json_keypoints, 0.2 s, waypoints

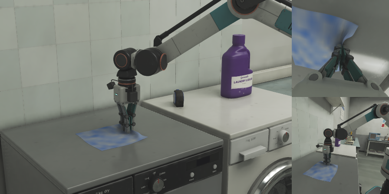R 793 -260 21, 1 1 -100, -73 -68 -1, 2. Camera 479 1189 552, 16 -95 -27, -99 -16 -1
{"arm": {"points": [791.7, -261.0, 141.0, 801.6, -252.6, 21.2, 785.2, -267.9, 20.9]}}

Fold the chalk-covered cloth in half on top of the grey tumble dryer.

{"arm": {"points": [764.1, -269.2, 141.8, 775.0, -259.8, 21.9, 756.5, -277.0, 21.6]}}
